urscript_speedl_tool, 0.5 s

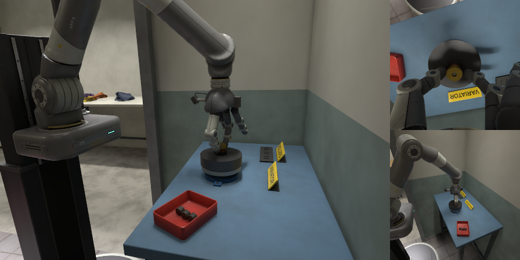R 74 247 743, 0 100 0, 55 0 84, 37, tips 0 -31 175, 30 122 159, 0 29 178, -30 124 157. Base. Camera 361, -1 26 97, 100 4 0

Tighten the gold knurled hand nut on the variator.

speedl(in_tool([0.002, -0.001, 0.000, 0.00, 0.00, -1.94]), a=5)
rq_move(193)
set_thumb([0.000, 0.000, 0.000])
set_index([0.000, 0.000, 0.000])
set_middle([0.000, 0.000, 0.000])
set_ring([0.000, 0.000, 0.000])
set_base([0.000, 0.000, 0.000])
